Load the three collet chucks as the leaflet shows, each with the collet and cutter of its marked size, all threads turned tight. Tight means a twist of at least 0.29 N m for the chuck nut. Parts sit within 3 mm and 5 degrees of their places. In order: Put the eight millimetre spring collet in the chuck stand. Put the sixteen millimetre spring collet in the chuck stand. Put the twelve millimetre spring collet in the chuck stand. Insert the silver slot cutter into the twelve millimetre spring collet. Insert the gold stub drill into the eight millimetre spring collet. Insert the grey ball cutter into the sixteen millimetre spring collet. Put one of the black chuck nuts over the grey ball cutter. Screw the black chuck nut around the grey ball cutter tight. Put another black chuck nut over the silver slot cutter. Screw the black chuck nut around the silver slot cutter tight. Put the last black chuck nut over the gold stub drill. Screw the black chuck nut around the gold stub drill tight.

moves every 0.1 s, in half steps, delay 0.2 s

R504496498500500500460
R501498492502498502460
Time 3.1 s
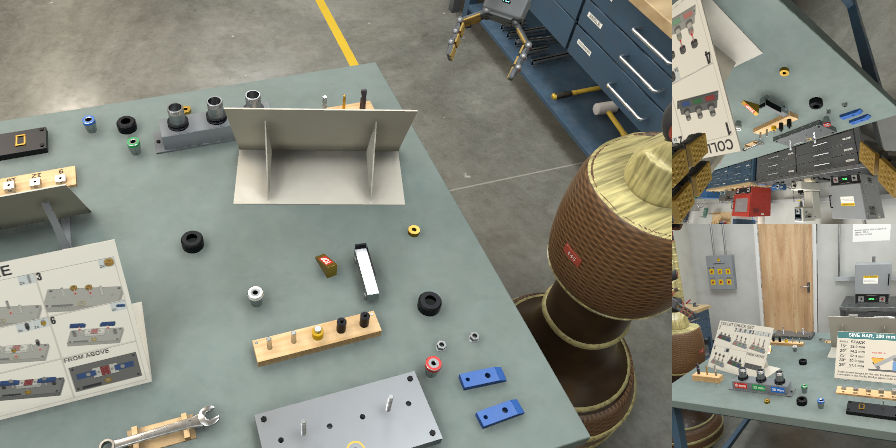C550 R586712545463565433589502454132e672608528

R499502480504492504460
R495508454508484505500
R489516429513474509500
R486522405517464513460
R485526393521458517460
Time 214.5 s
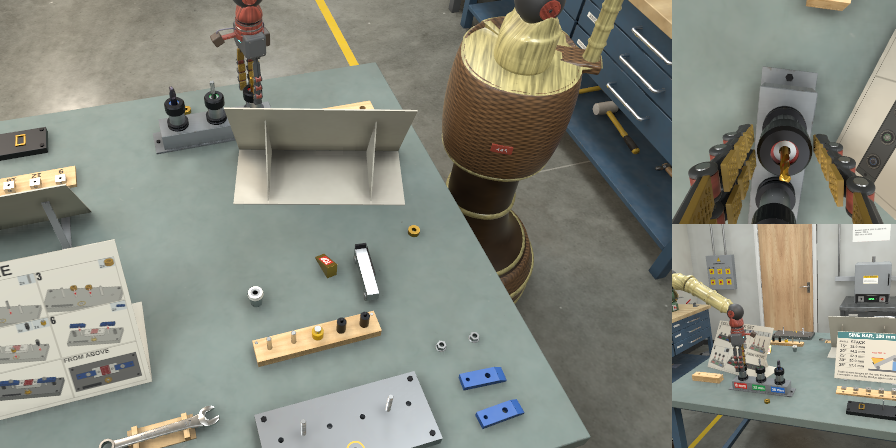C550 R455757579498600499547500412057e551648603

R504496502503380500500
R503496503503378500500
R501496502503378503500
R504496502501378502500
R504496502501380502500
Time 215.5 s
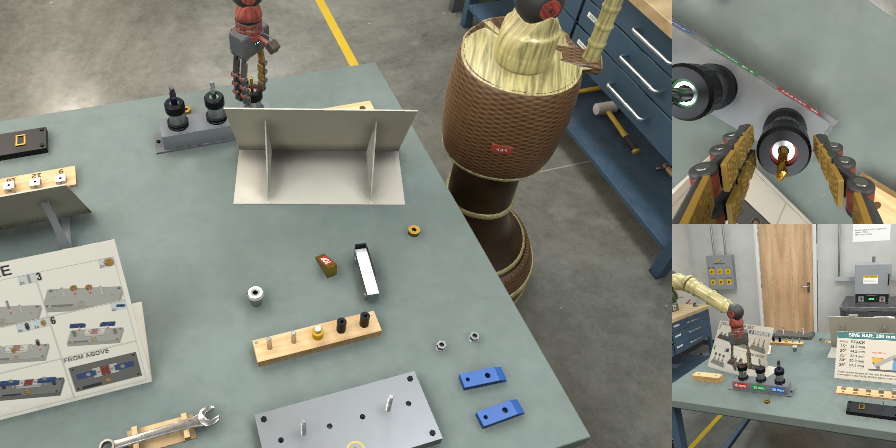C550 R455757579498600499553502585057e551648603

R501496502503378500500
R503496500504378502500
R501496502503380503500
R504496502501380502500
R504496502501378502500
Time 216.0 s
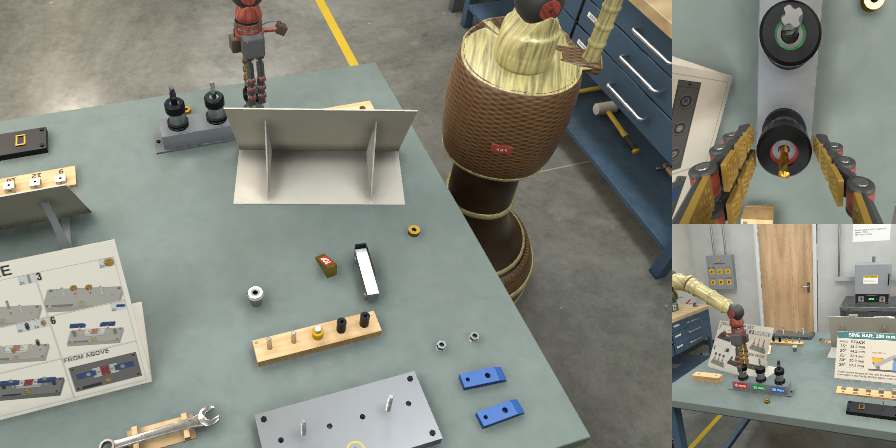C550 R455757579499600500452500588057e551648603

R503496503501378502500
R501496502503378503500
R503496500504380502500
R503496500504380502500
R504496502501380502500
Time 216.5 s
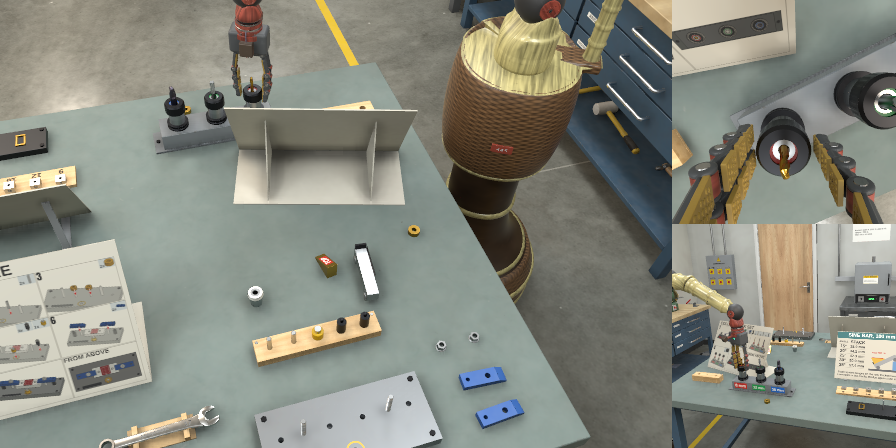C550 R455757579498600499400498500057e551648603

R504496502501386502479
R504496502501426502500
R501496502501470502500
R501496502500494500500
hold
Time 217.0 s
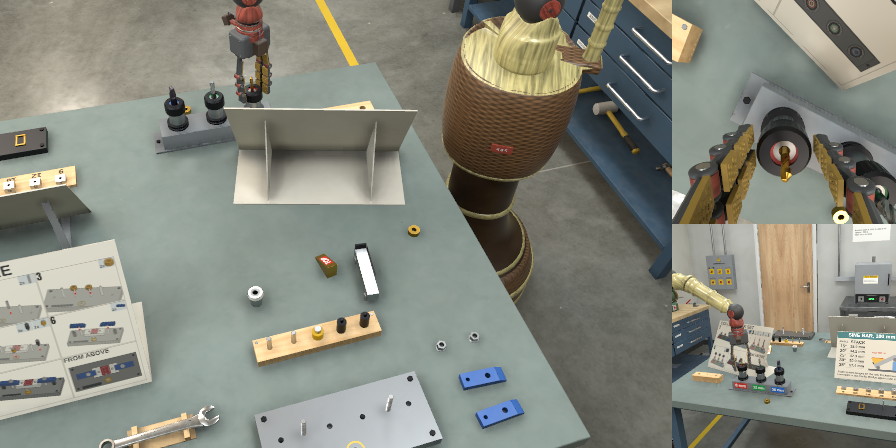C550 R455757579498600499434498425057e551648603

R504496502
hold
hold
hold
hold
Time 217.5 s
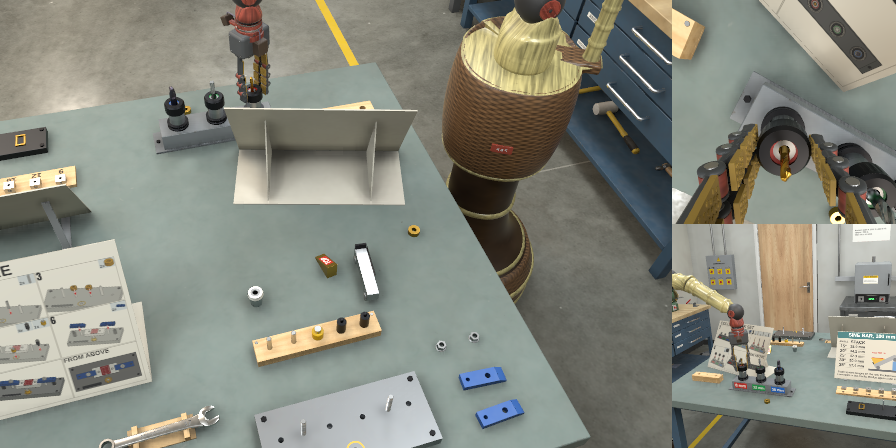C550 R455757579499600499435499424048e551648603

R504496502497548500500
R504496502497596500500
R504496502497620500500
R503496500497620500500
R503496500494622500500
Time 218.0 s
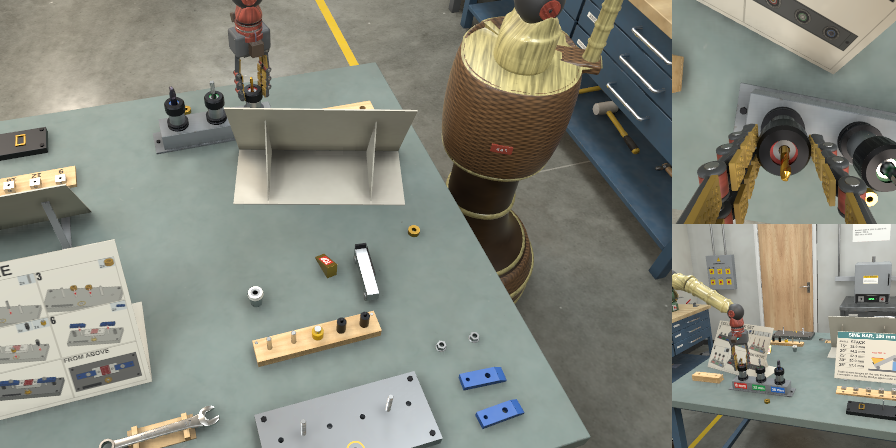C550 R455757579499600500410499457048e551648603

R503496500494622500500
R503496500494622500500
R503496500497622500500
R503496500496622498500
R503496500496622498500
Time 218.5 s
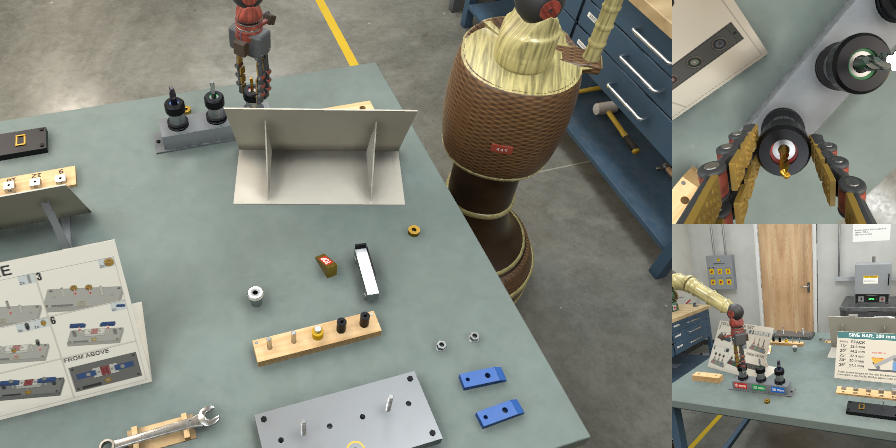C550 R455758579498600500419499558048e551648603

R503496500494620500500
R503496500494620500500
R503496500493622498500
R502496499492622499500
R501496502493622501500
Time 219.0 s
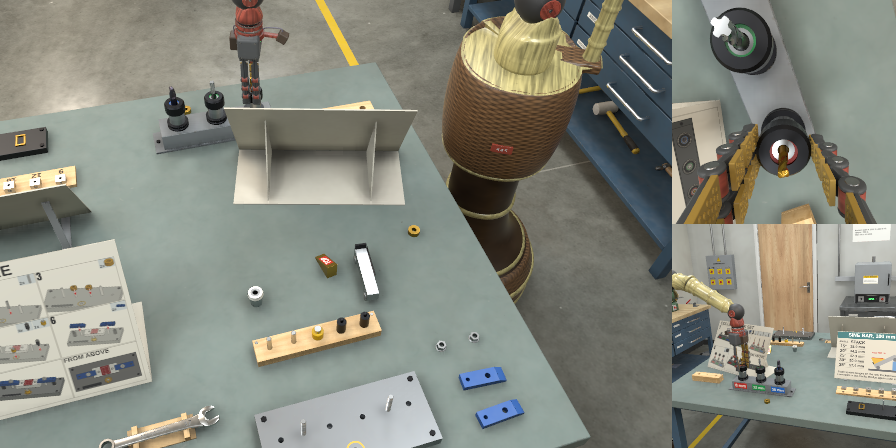C550 R455758579498600501511499599048e551648602

R501496502494622502500
R501496502494622502500
R501496502494622502500
R501496502495622504500
R501496502497620503500
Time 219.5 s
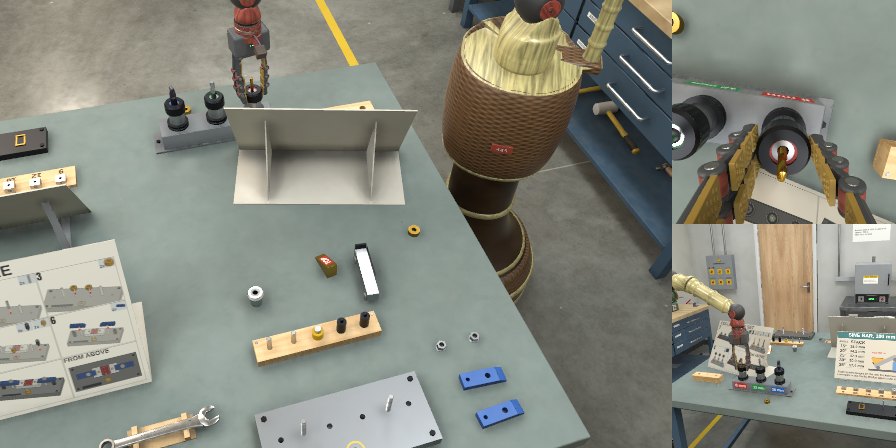C550 R455758579500600500592500539048e551649602

R501496502497620503500
R501496502497622503500
R501496502498622501500
R501496502498614501510
R501496502498574501509
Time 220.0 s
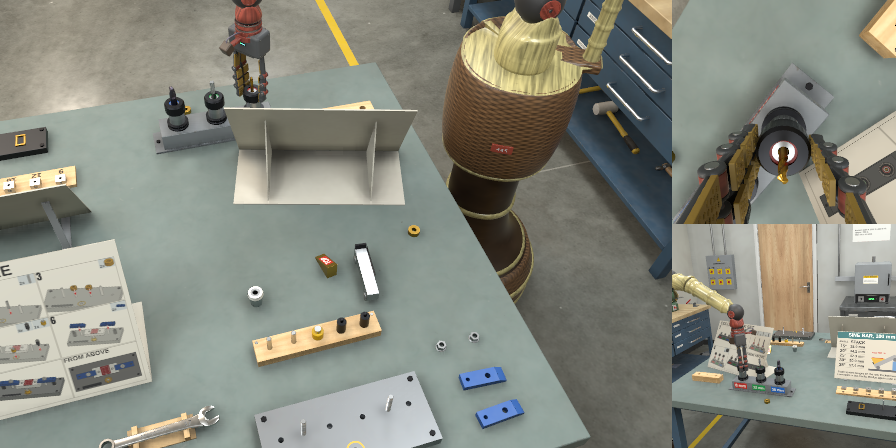C550 R455758579499600499579500438048e551649603

hold
R501496502499504498500
hold
R504496502500500500500
hold
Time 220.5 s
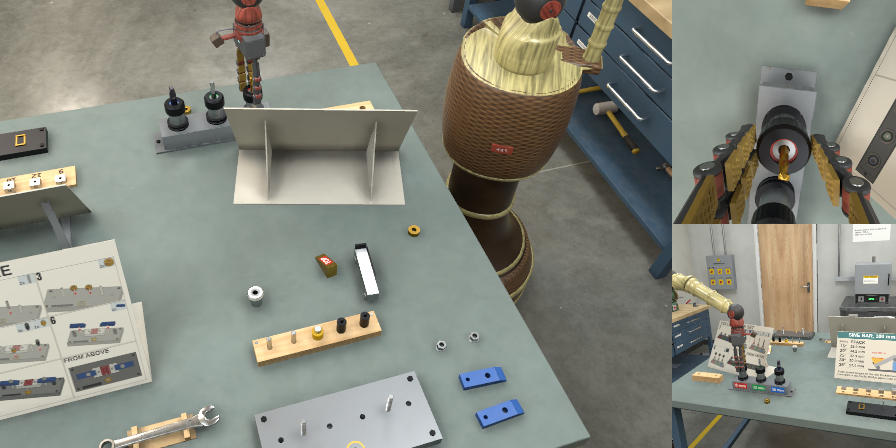C550 R455758578499600499545500411056e551648603

hold
hold
R503498503
hold
hold
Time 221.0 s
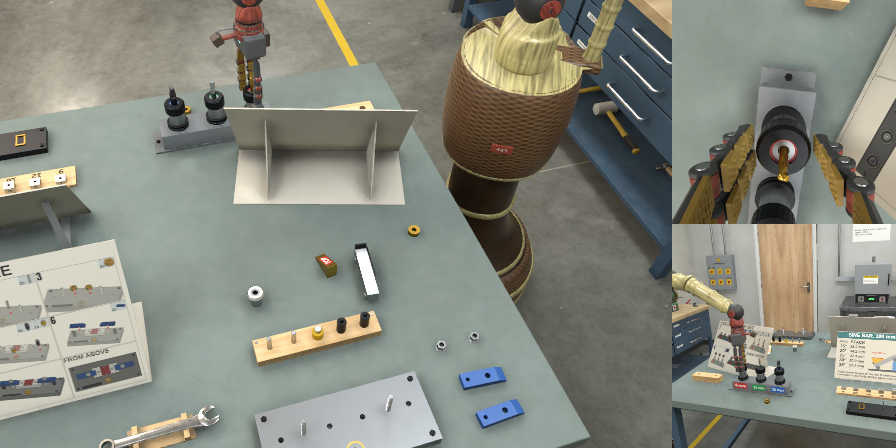C550 R455758578498600499545500411057e551648603

R504496502500452500500
R504496502501406502500
R503496500501380502500
R503496500501378502500
R503496503503378500500
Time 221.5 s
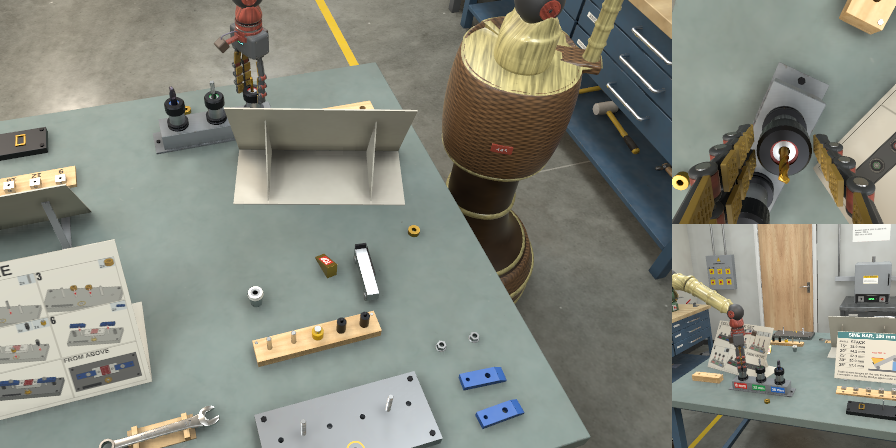C550 R455758579498600499577501436057e551648603

R503496503504378502500
R504496502503378503500
R503496500501378502500
R504496502503378500500
R501496502503378500500
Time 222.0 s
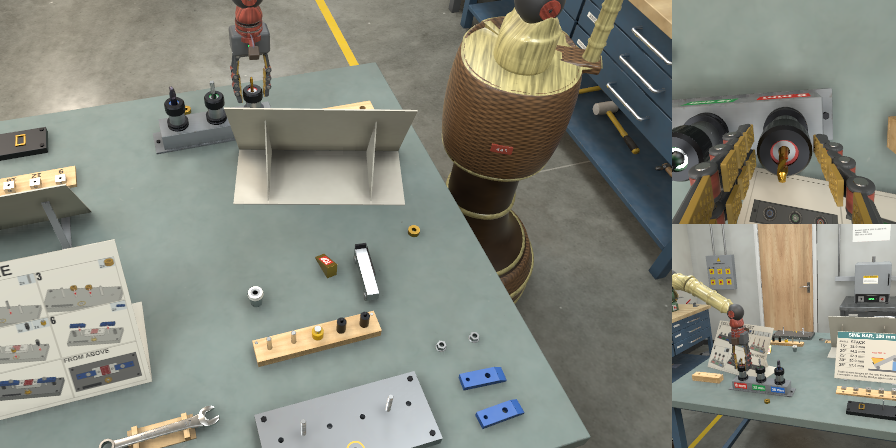C550 R455758579498600499593502537057e551648603

R504496502501378502500
R503496503501378502500
R503496503501378502500
R503496503504380502500
R503496500503380503500
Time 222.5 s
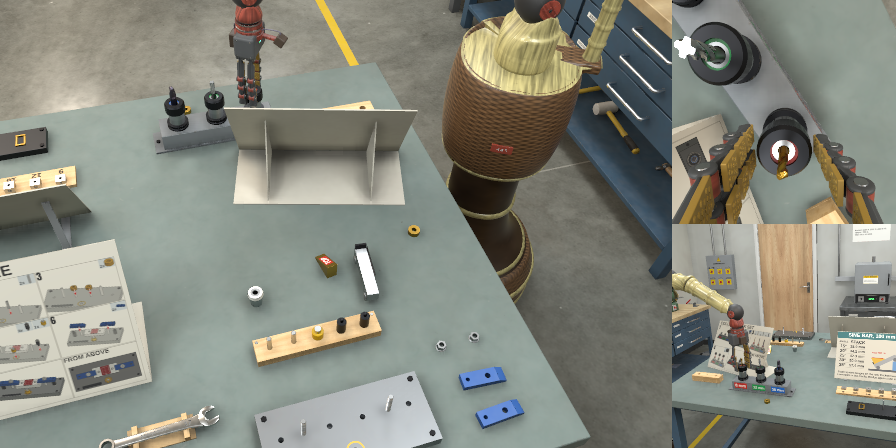C550 R455758579499600499512501599057e551648603

R503496500501378502500
R504496502503378500500
R503496503504378502500
R504496502503378503500
R503496500501378502500
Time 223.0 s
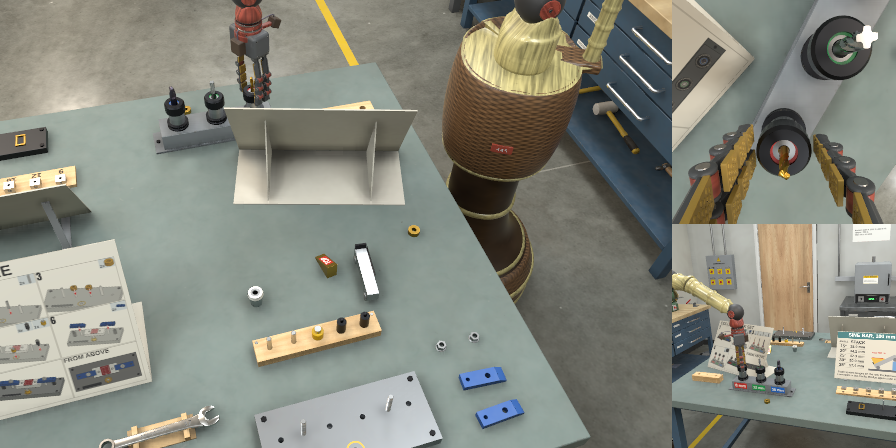C550 R455758579499600499419499559057e551648603

R503496500501378502500
R501496502501378502500
R503496503503378503500
R503496503504380502500
R504496502504380502500
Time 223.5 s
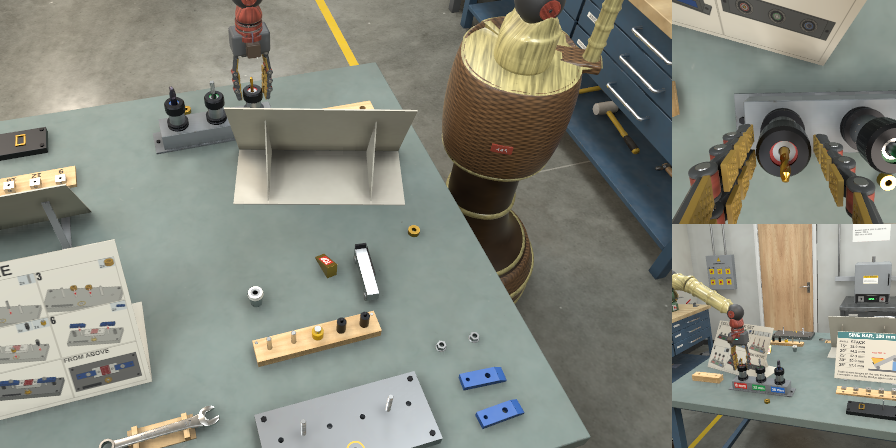C550 R455758579499600499410498457057e551648603

R503496500501386502479
R503496500500424500500
hold
hold
R504496502
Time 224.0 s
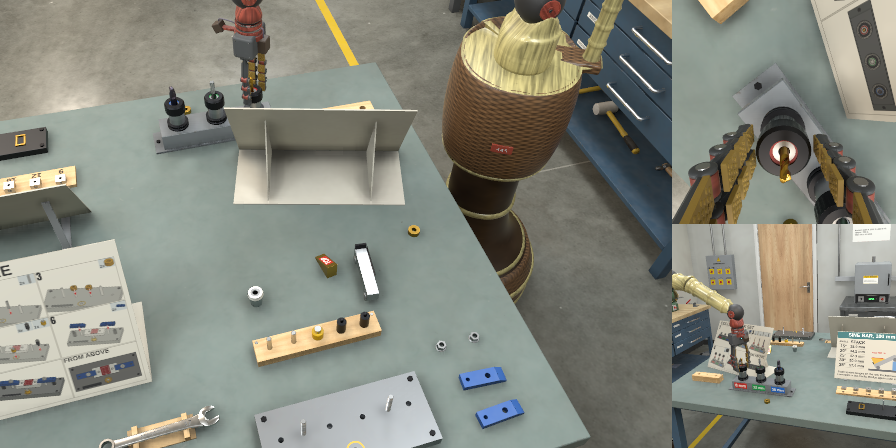C550 R455758579499600499473499404057e551648603

hold
hold
hold
hold
hold
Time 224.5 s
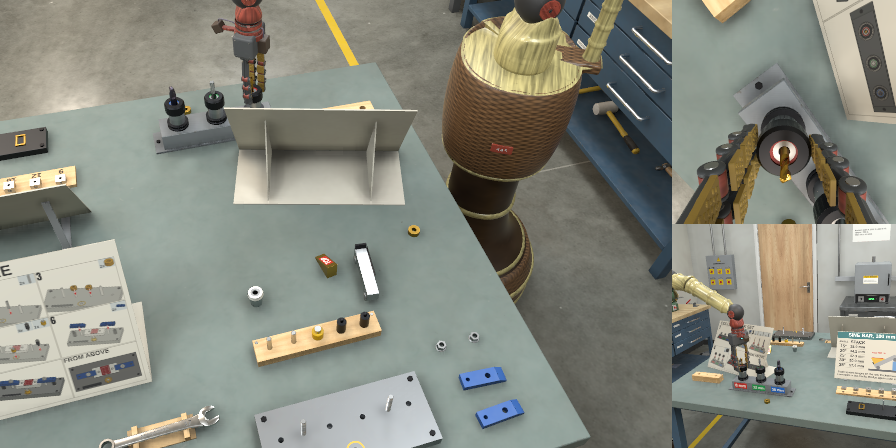C550 R455758579499600499473499404049e551648603

hold
hold
R504496502500546500500
R504496502497594500500
R504496502497620500500
R504496502497620500500
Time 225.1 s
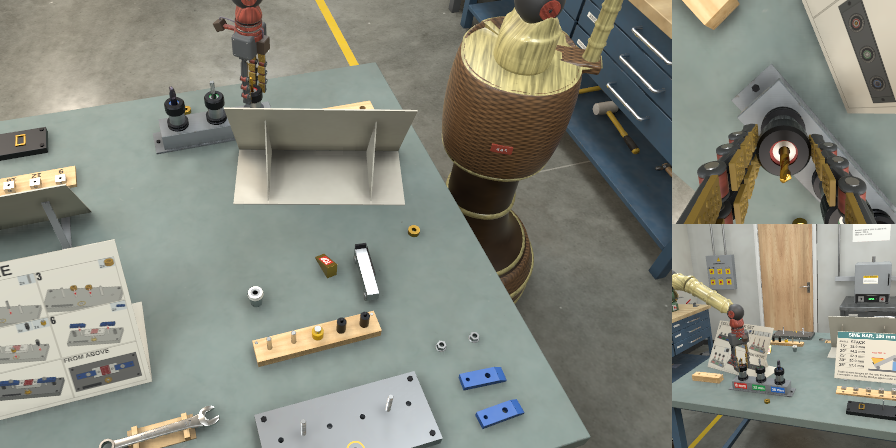C550 R455758579499600499455499411048e551648603

R503496500494620500500
R503496500494622500500
R503496500496622501500
R503496500497622500500
R503496500497620500500
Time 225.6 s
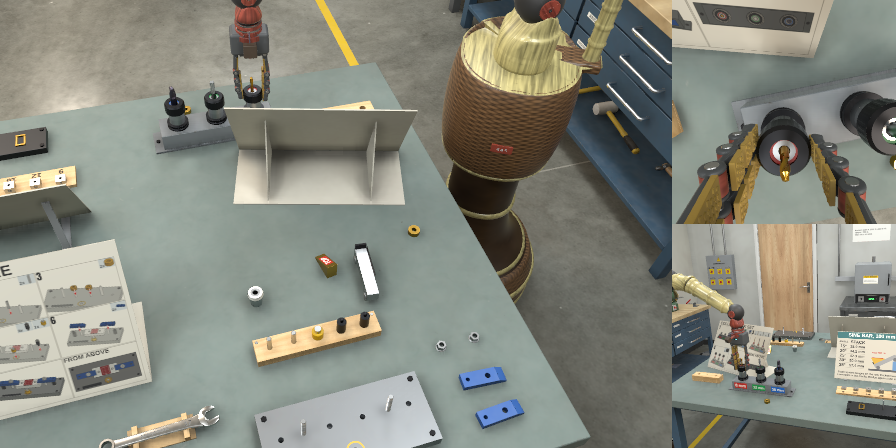C550 R455758579499600500400499496048e551648603

R503496500496620501500
R503496500496622501500
R503496500494622500500
R503496500496622498500
R501496502494622500500
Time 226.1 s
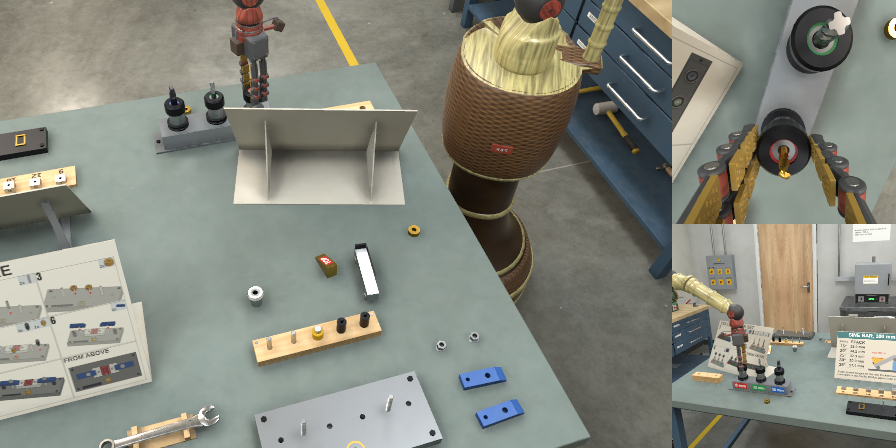C550 R455758579498600500448499585048e551648602

R501496502494622500500
R501496502494620500500
R501496502494620500500
R501496502493622501500
R501496502494622502500
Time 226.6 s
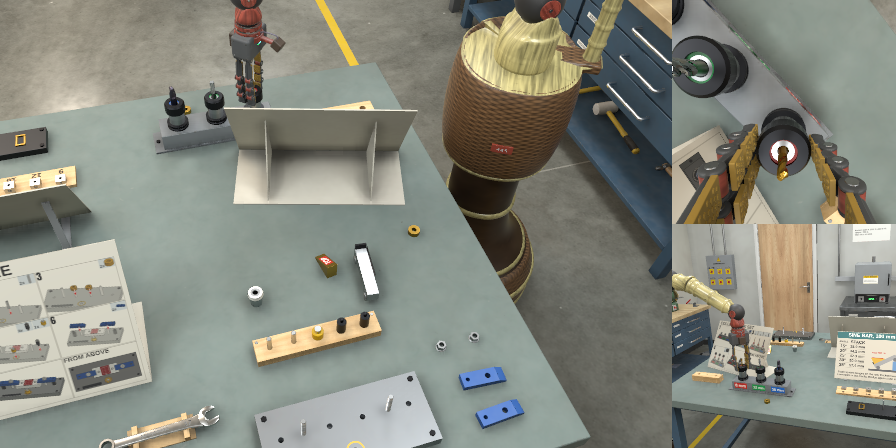C550 R455758579499600501548499588048e551649602

R501496502495622504500
R501496502497620503500
R501496502497622503500
R501496502497622503500
R503496503497618503500
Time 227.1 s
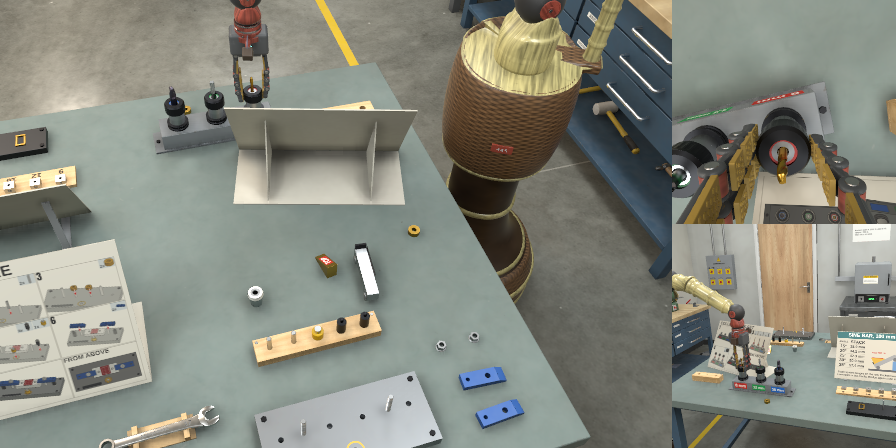C550 R455758579500600500600500502048e550649602

R503496503498580504500
R501496502
hold
hold
R504496505500502500511
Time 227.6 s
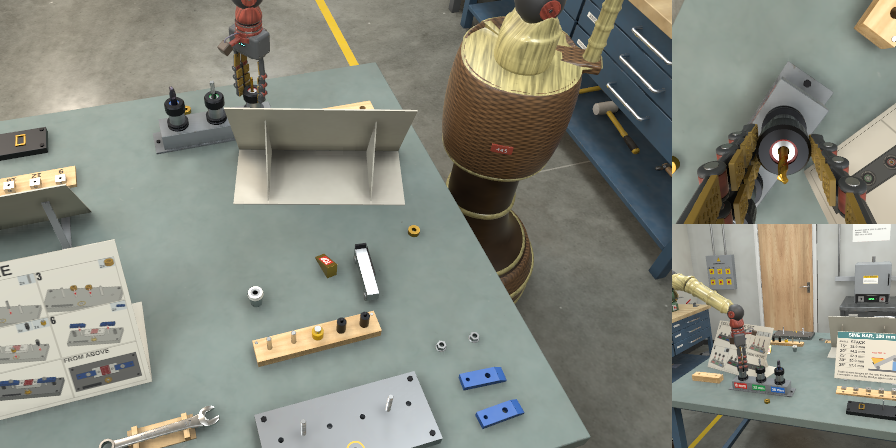C550 R455758578498600499581501441048e551648603

hold
hold
hold
R503496500
hold
hold
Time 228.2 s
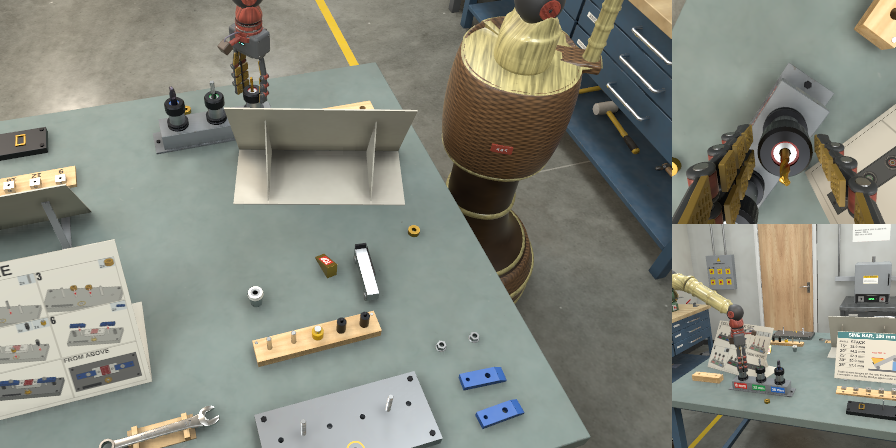C550 R455758579499600499580501440059e551648603

hold
hold
R504482502
R504464502
R503434500
R504412502500498503531
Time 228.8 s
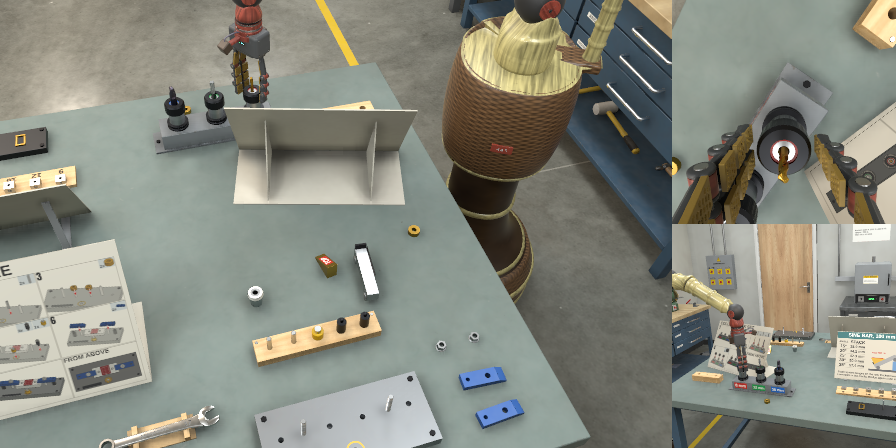C550 R455757579499600499580501440059e551648603

R514402504499480508500
R525412508500458516500
R535434510503438521500
R539450509504430526500
R543462511506426526500
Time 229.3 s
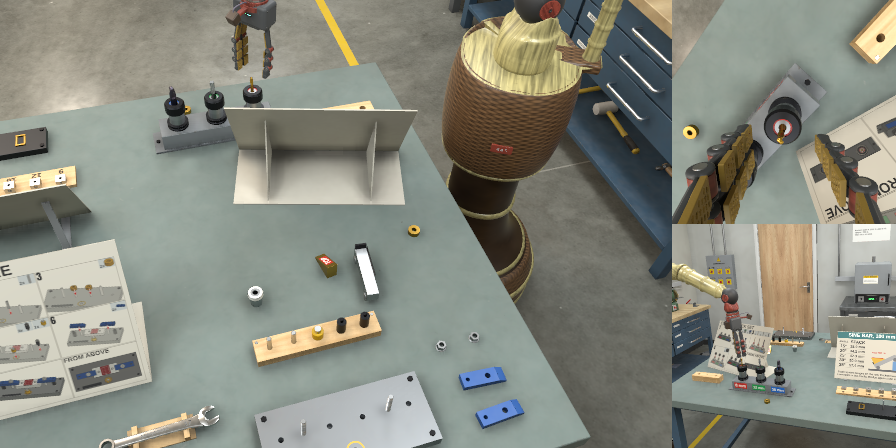C550 R458737579491600498590507456063e560637605

R542464512511428528500
R542466512512436527500
R539468509511446522500
R532474507510460515500
R522482507508476509500
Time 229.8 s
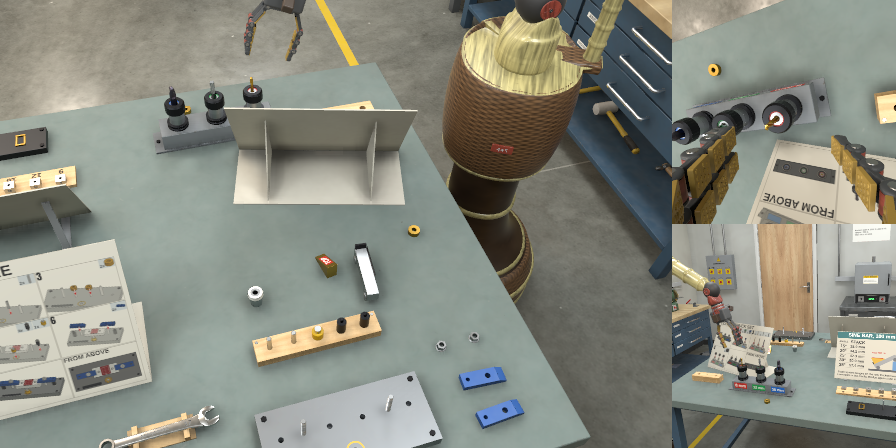C550 R469727582469595493593532520090e584619610

R512492505504490505500
hold
hold
hold
R504494502
